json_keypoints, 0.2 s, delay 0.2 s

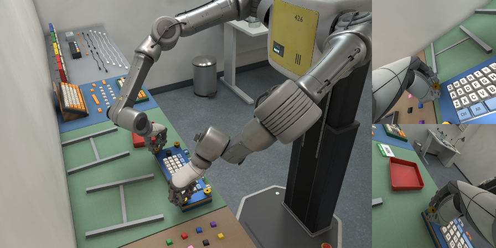R 595 -151 57, 0 0 -100, -83 -56 -1, 17, tips 16 33 134, 26 66 135, 7 67 135, -11 47 60. L 599 136 58, 0 -2 -100, -100 -9 1, 17, tips 15 -32 134, 25 -65 135, 7 -65 135, -11 -46 60. Base. Camera 826 829 854, -29 -77 -57, -92 39 -7
{"right": {"points": [594.6, -152.0, 177.5, 610.2, -141.1, 57.6, 579.8, -161.8, 57.4], "thumb": [15.7, 33.5, 134.2], "index": [25.8, 65.9, 135.2], "middle": [6.8, 67.1, 134.9], "ring": [-10.8, 47.1, 60.0]}, "left": {"points": [599.3, 138.0, 177.8, 580.4, 134.0, 57.9, 617.1, 137.2, 57.7], "thumb": [15.4, -31.5, 134.0], "index": [25.3, -64.7, 135.0], "middle": [6.8, -64.5, 135.4], "ring": [-11.2, -46.5, 60.1]}, "base": [0.0, 0.0, 0.000]}

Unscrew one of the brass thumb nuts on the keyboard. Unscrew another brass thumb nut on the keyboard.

{"right": {"points": [593.8, -149.3, 177.3, 596.9, -139.1, 57.2, 591.2, -160.6, 57.3], "thumb": [15.7, 47.3, 130.2], "index": [24.5, 59.3, 133.0], "middle": [6.5, 62.2, 133.4], "ring": [-10.8, 46.5, 60.3]}, "left": {"points": [596.7, 135.4, 177.6, 589.2, 127.9, 57.6, 604.5, 143.3, 57.7], "thumb": [15.2, -46.2, 129.3], "index": [24.6, -58.9, 132.9], "middle": [6.6, -59.5, 133.3], "ring": [-11.1, -45.7, 60.7]}}
